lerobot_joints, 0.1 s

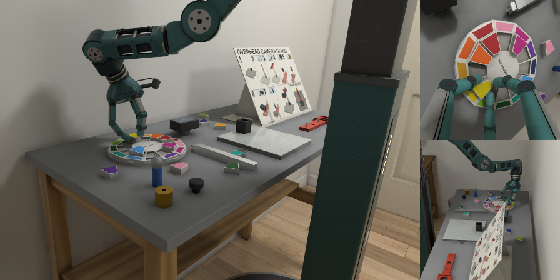R joints -30 31 51 -29 -102 -93, 420 173 41, -38 2 -93, -39 90 18, 28, tips 0 -26 153, 14 8 150, -22 12 152. Torso joints 775. Base. Camera -220 762 317, 53 -79 -32, -82 -57 5
{"j1.pos": -30.1, "j2.pos": 31.4, "j3.pos": 50.9, "j4.pos": -28.7, "j5.pos": -101.9, "j6.pos": -93.0, "grip.pos": 19, "thumb_x.pos": 0.0, "thumb_y.pos": -25.7, "thumb_z.pos": 152.9, "index_x.pos": 14.1, "index_y.pos": 8.1, "index_z.pos": 149.6, "middle_x.pos": -21.6, "middle_y.pos": 12.5, "middle_z.pos": 152.4, "t1.pos": 775.1, "forward.pos": 0.0, "left.pos": 0.0, "turn_left.pos": 0.0}

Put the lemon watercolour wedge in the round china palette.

{"j1.pos": -31.3, "j2.pos": 29.1, "j3.pos": 58.1, "j4.pos": -29.3, "j5.pos": -105.3, "j6.pos": -95.9, "grip.pos": 26, "thumb_x.pos": 0.0, "thumb_y.pos": -31.7, "thumb_z.pos": 152.9, "index_x.pos": 23.1, "index_y.pos": 13.1, "index_z.pos": 151.6, "middle_x.pos": -26.6, "middle_y.pos": 15.5, "middle_z.pos": 152.4, "t1.pos": 775.1, "forward.pos": -0.1, "left.pos": 0.0, "turn_left.pos": 0.0}
